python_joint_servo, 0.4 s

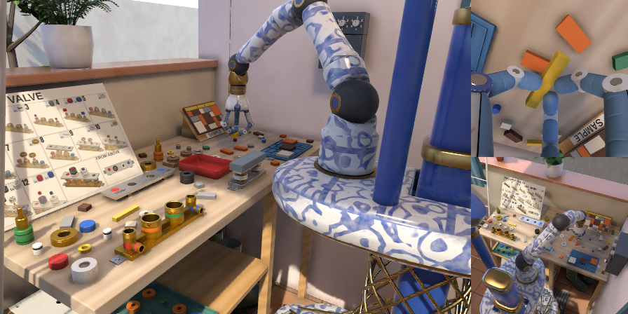R joints 43 41 24 93 -21 50 -10, 515 -226 845, 1 -1 -100, 100 0 1, 14, tips 0 -18 133, 11 8 131, -10 7 131. Torso joints 485. Base. Camera -123 893 1193, 47 -82 -32, -86 -50 3
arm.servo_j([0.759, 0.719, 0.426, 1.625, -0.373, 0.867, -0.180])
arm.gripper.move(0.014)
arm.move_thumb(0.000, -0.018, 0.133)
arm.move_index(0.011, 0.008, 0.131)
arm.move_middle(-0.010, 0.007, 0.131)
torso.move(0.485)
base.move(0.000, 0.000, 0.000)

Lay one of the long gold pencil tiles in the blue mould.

arm.servo_j([0.957, 0.631, 0.437, 1.872, -0.396, 0.725, -0.306])
arm.gripper.move(0.000)
arm.move_thumb(0.000, -0.016, 0.131)
arm.move_index(0.011, 0.006, 0.130)
arm.move_middle(-0.009, 0.005, 0.130)
